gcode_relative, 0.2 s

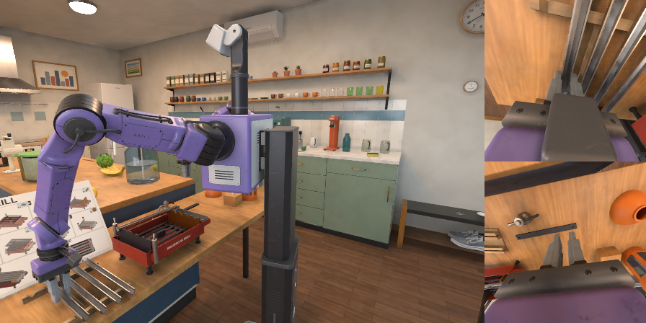R 501 -341 183, 0 0 -100, -24 -97 0, 16. L 434 452 35, 0 0 -100, -26 -97 0, 17. Base. Camera -255 868 540, 32 -93 -20, -95 -32 -1

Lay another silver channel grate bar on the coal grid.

T2 G91 G1 X-3.4 Y-18.5 Z35.5 A0.2 B0.1 C-4.6 S0.4
